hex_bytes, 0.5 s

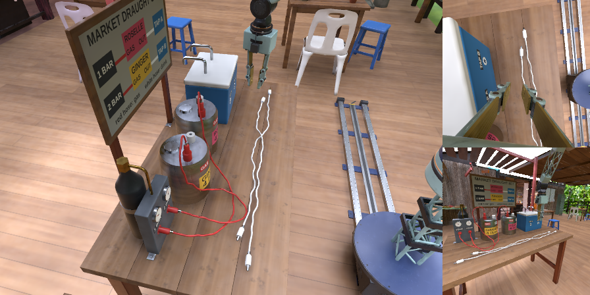R 165 659 1168, 0 100 6, 88 3 -47, 34. Camera 851, 1 68 73, 100 -1 0

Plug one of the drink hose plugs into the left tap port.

C6B851BC481BC486B8CDD
